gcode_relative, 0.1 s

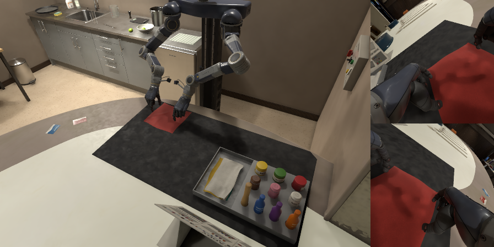R 484 -112 49, 0 12 -99, 100 -1 0, 44, tips 15 6 125, 15 87 125, 6 44 75, -10 40 66, -22 39 59. L 490 69 49, 0 -12 -99, -100 5 0, 45, tips 15 -6 124, 15 -87 125, 6 -44 74, -10 -40 66, -22 -39 59. Base. Camera 1405 709 989, -62 -40 -67, -51 86 -4

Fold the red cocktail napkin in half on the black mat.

T1 G91 G1 X0.6 Y0.0 Z-4.7 A0.2 B0.2 C0.0 S44.0
T2 G91 G1 X0.2 Y-0.1 Z-4.8 A0.2 B0.2 C0.0 S44.7
